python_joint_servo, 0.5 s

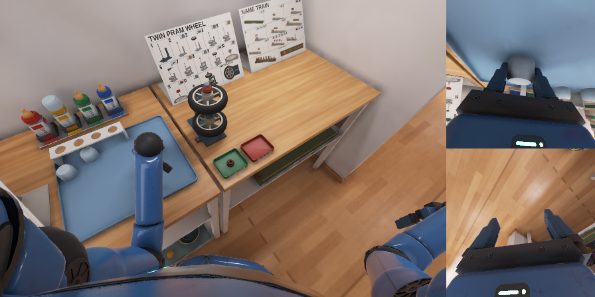R joints 56 27 78 0 -105 -56, 366 -642 710, 0 0 -100, 0 100 0, 94. L joints 7 2 124 -21 -97 30, 495 347 809, 40 41 -82, -71 70 0, 53. Torso joints 532. Base. Head 7 55. Camera 101 9 1448, 57 7 -82, 12 -99 0
right.servo_j([0.979, 0.470, 1.355, 0.000, -1.825, -0.979])
right.gripper.move(0.094)
left.servo_j([0.124, 0.033, 2.168, -0.364, -1.690, 0.525])
left.gripper.move(0.053)
torso.move(0.532)
base.move(0.000, 0.000, 0.000)
head.move(0.124, 0.959)

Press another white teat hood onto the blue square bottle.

right.servo_j([0.979, 0.470, 1.356, 0.000, -1.826, -0.979])
left.servo_j([0.142, 0.104, 2.215, -0.362, -1.797, 0.470])
left.gripper.move(0.043)
